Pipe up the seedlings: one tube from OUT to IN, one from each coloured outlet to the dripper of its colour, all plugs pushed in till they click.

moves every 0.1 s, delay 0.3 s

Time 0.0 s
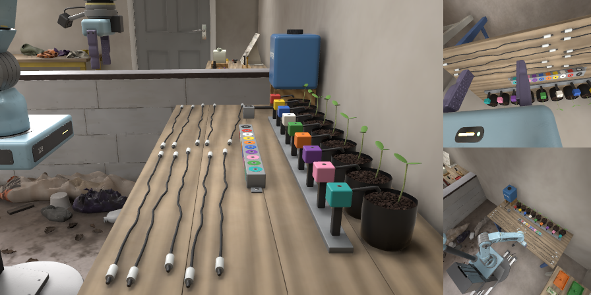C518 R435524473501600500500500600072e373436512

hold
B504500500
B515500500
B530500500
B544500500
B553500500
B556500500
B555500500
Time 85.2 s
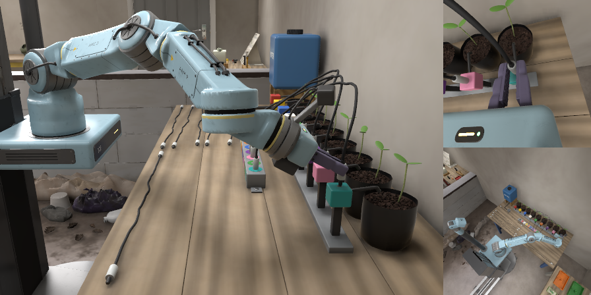C518 R549556390588547500500500400011e462511456

R500514499
R500513499
R500510499
hold
hold
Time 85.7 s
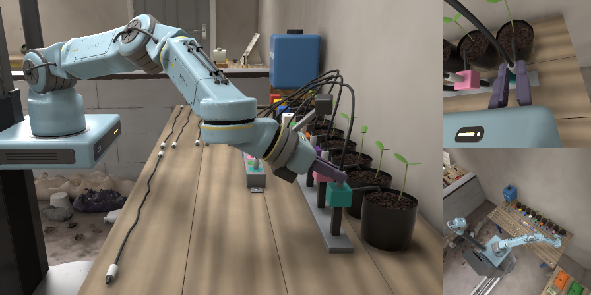C518 R549559391589546501501500400011e462513456

R500505499
R500500499
R500499499
hold
hold
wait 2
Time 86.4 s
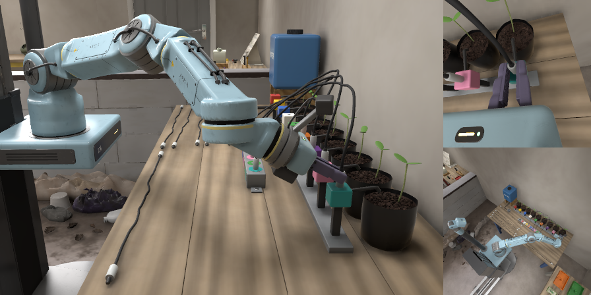C518 R549559391588547501500500400011e462513456

R500499499499500500514
R500499499499500500508
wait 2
R496498500
R486490499500501501500
R475483502501502504500
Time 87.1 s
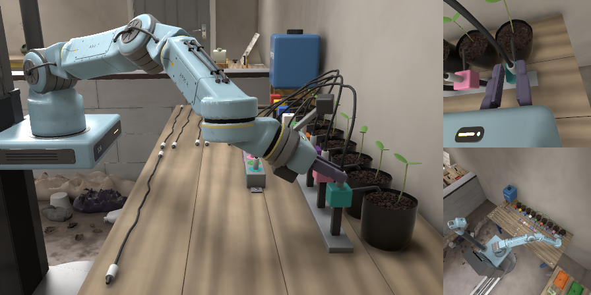C518 R549559390588547500500500400019e462512456

R466479511501504512500
R463482522501507520500
R464485533502509523500
R465490539503511524500e511464557
R466492542503512524500e510471558
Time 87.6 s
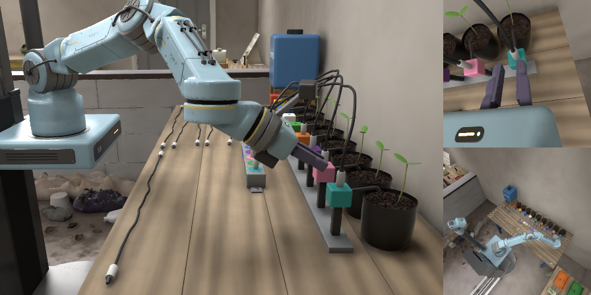C518 R538552393582557497496500400019e463494467

R467492543504512523500e507476555
R466494542505512522500e504481550
R465498544506513521500e503486548
R467501544507514520500
R467503544508515519500
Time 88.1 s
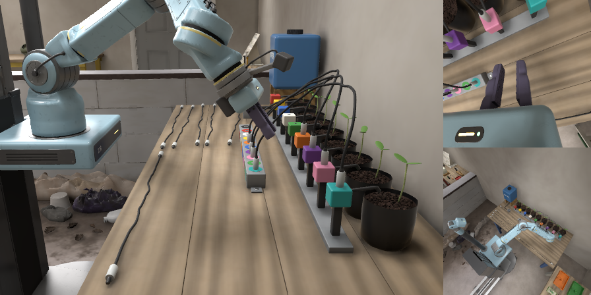C518 R519547414550585487476500403019e466478495

R467506544508516518500
R466508545509517517500
R467508545510517516500
R467508545510518515500e498498528
R467508545510518513500e497498525
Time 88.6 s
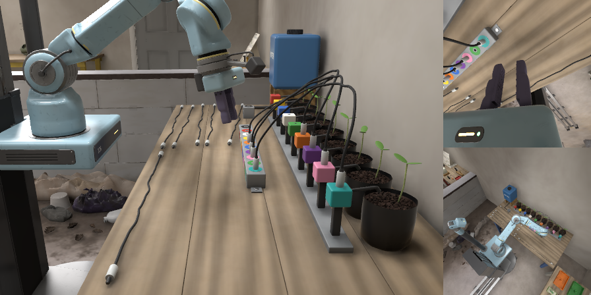C518 R501548437516598491451500413019e466474516

R467509546511519512500
R468508545511520511500
R468509545511521510500
R469510544511521508500
R469514542511521506500
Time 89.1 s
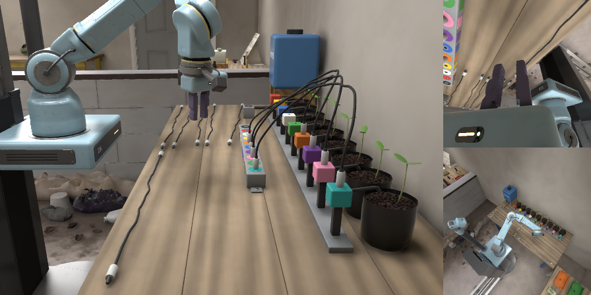C518 R482553461492599510425501434019e463471528

R471520541511521505500e497497505
R473526538511522504500e503503501
R476531534510522503500
R478532530509521502500
R482527524506517501500
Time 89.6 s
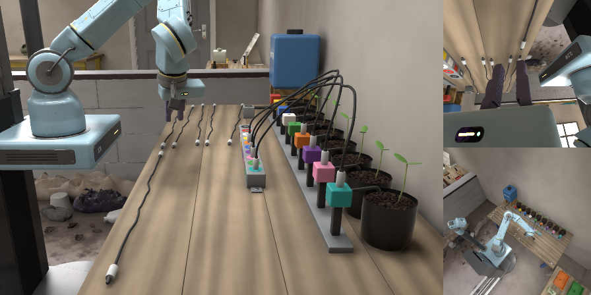C518 R466561484489594533405500468019e460468533

R487520518504511500500
R494509509502505500500
R498502502
hold
hold
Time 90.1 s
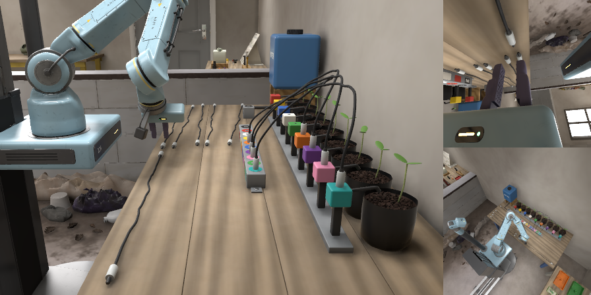C518 R456575497499588547400500498019e464472529

R501511500e508512500
R502523500e516522498
R502529500
R500526500
R500516500
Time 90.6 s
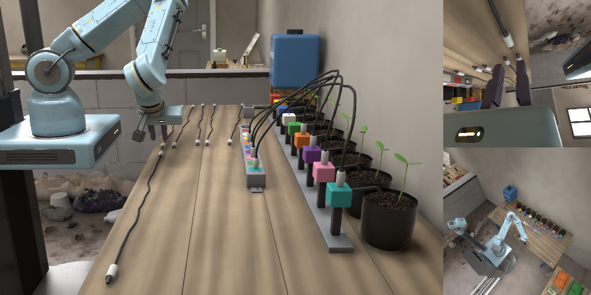C518 R456578497499588547400500498019e467477529

R500507500
R500502500
hold
R500500500500499500481
hold
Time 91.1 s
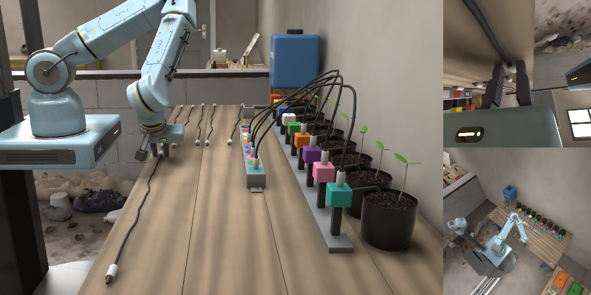C518 R456588497499588547400500498019e471483526

hold
hold
hold
hold
hold
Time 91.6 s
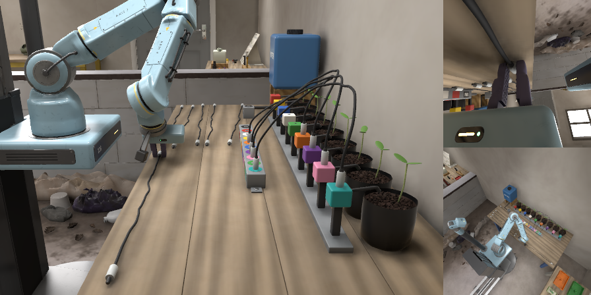C518 R457588497498588547400500497012e471483526

hold
hold
R500487500499497500500
R501475499499493500500
R502472498498485499500e486482519
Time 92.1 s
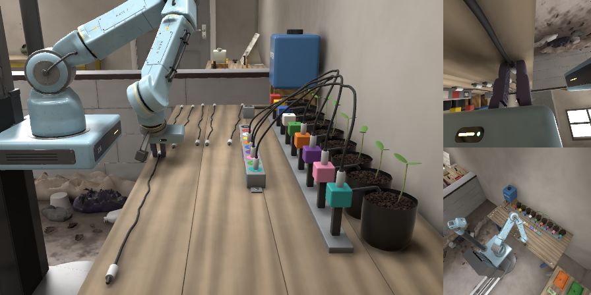C518 R456588497498588547400500497011e471483526

R506477495496477499500e489490524
R512480492494474499500e491494524
R516484489494474498500e494498521
R520489486493474497500
R523493485492474496500
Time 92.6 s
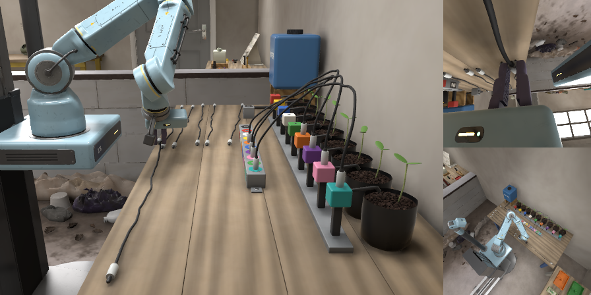C518 R458576496488591541404501471011e465475536

R524494485491475494500
R524494484491477491500
R525494484490477489500
R526494484490478488500e497502512
R526494485490480486500e497500509
